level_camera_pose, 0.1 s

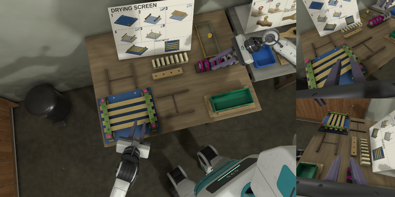R 311 946 416, -71 68 -16, -23 0 97, 30. L -43 950 122, 15 67 73, 98 0 -20, 29. Base. Camera 1921, -1 97 25, 100 1 0
R578736354429568484477500597030 L489738280515567573598500480029 B500500500

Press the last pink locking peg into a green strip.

R578736354429569484478500597030 L489736275515568571598500479029
